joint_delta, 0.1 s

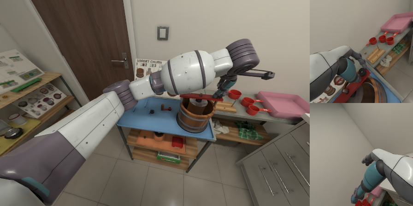R joints 15 37 70 137 56 -62 73, 458 -625 472, 94 29 -19, 34 -89 30, 119, tips 21 -14 152, 30 130 154, 6 130 155. L joints 102 4 -67 96 41 -94 58, 710 -253 247, 1 0 -100, -94 33 -1, 3, tips 2 -42 153, 42 -76 154, 9 -55 88. Torso joints 429. Base. Head 10 43. Camera 221 14 588, 72 13 -68, 17 -99 0

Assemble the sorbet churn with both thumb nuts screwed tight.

Rt500500500 L500500500500500500500513t515510500i485491500m500500500 B500500500
